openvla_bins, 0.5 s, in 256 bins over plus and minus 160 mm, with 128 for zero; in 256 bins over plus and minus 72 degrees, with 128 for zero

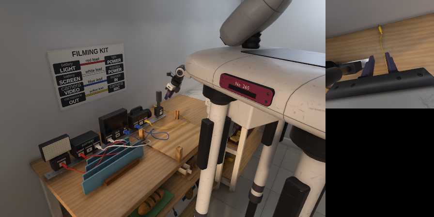R 37 -81 1344, -37 69 63, 62 -32 72, 31. Base. Camera 606, 1 -91 -42

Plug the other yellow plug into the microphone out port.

77 128 184 128 127 128 72 128 128 128
